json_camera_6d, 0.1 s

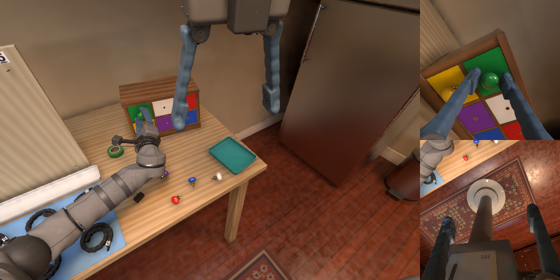R 24 -42 293, 0 71 70, 96 -19 19, 124. L -259 -91 780, -34 -65 68, 52 -73 -43, 34. Camera 1430, 0 -71 -70
{"right": {"position": [0.024, -0.042, 0.293], "rotation": [-0.266, -0.674, 0.689, 0.964, -0.186, 0.191], "gripper": 0.124}, "left": {"position": [-0.259, -0.091, 0.780], "rotation": [-0.780, -0.209, -0.590, 0.524, -0.732, -0.434], "gripper": 0.034}}

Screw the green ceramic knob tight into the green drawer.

{"right": {"position": [0.024, -0.042, 0.293], "rotation": [-0.266, -0.674, 0.689, 0.964, -0.186, 0.190], "gripper": 0.124}, "left": {"position": [-0.259, -0.090, 0.779], "rotation": [-0.939, 0.221, -0.262, 0.025, -0.719, -0.694], "gripper": 0.034}}
